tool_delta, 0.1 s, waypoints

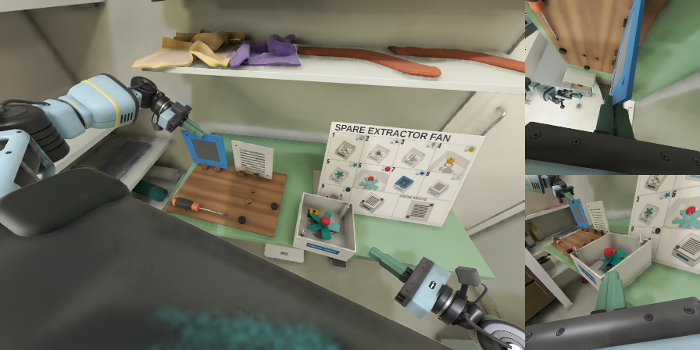R 285 462 149, -58 26 77, 80 0 60, 0. L -219 363 526, 77 60 -20, 24 1 97, 3. Base. Camera 1418, 0 74 67, 100 0 0

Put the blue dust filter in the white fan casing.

R500500500501500501500 L490477497500500500497 B500500500
